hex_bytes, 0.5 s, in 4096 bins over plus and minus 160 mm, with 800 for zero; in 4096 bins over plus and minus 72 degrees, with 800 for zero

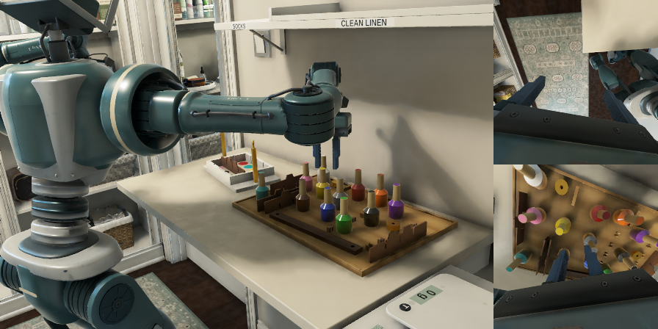R 165 366 1061, 0 100 0, 91 0 -41, 32. L -494 252 1370, 0 100 0, 30 0 -95, 110. Base. Camera 483, -2 32 95, 100 8 0

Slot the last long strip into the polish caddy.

44EC6C82680C7FD9A2B51800800800800800800000800800800
